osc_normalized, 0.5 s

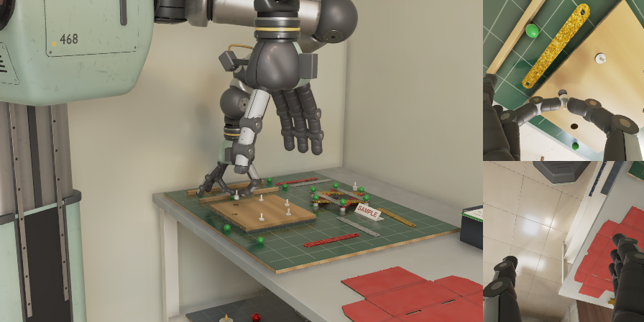R 513 -20 308, 0 0 -100, 0 100 0, 126, tips 0 -75 145, 23 74 147, 0 74 147, -23 74 147. L 81 469 47, 0 1 -100, 97 23 0, 7, tips 0 14 129, 23 -90 138, 0 -11 131, -23 -91 138. Base. Camera 948 -688 487, -58 78 -24, 81 59 0

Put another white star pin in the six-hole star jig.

[0.003, -0.001, -0.001, 0.000, 0.000, 0.000, -1.00, 0.000, 0.000, 0.000, 0.000, 0.000, 0.000, 0.000, 0.000, 0.000, 0.000, 0.000, 0.000, -0.019, -0.010, -0.045, 0.000, -0.001, 0.033, 1.00, 0.000, 0.000, 0.000, 0.000, 0.000, 0.000, 0.000, 0.000, 0.000, 0.000, 0.000, 0.000, 0.000, 0.000, 0.000]
